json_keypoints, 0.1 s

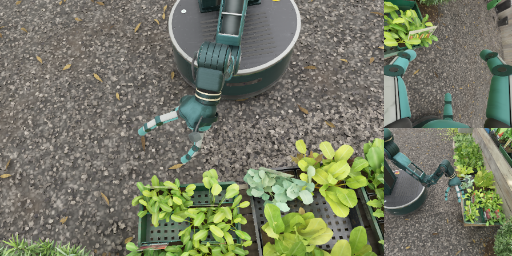R 556 -284 444, 12 -74 -66, -80 -46 38, 141, tips 0 -79 153, 68 39 153, -68 39 153. Camera 875 -201 1143, -42 -2 -91, 12 99 -8
{"arm": {"points": [541.4, -195.3, 522.5, 620.4, -247.2, 413.3, 491.4, -321.8, 473.9], "thumb": [0.0, -78.6, 152.8], "index": [68.3, 39.4, 152.9], "middle": [-68.3, 39.4, 152.9]}}

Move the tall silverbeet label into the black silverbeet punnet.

{"arm": {"points": [575.3, -216.3, 532.2, 645.2, -267.6, 422.6, 529.1, -334.2, 473.1], "thumb": [0.0, -69.6, 152.8], "index": [59.3, 34.4, 153.0], "middle": [-59.3, 34.4, 153.0]}}
